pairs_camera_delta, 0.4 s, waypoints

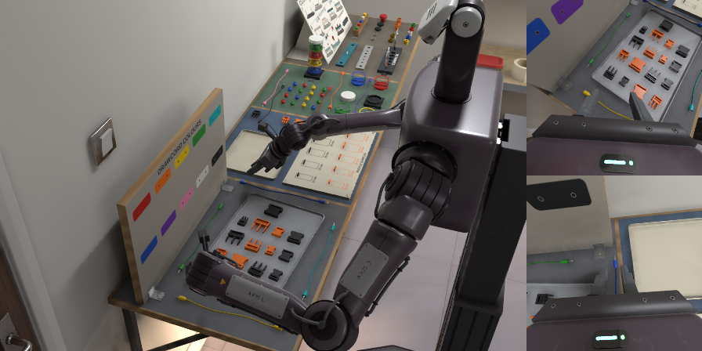R -32 -22 1967, -61 45 65, 36 -58 73, 24. L -133 251 1551, -7 19 98, 99 -7 8, 56. Base. Camera 1276, 0 -78 -63

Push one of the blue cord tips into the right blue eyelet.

R: position x=-28 y=+36 z=+48 rotation rx=+0.4 ry=-7.2 rz=-3.2 | L: position x=+0 y=+0 z=+0 | base forward=+0 left=+0 turn_left=+0.0
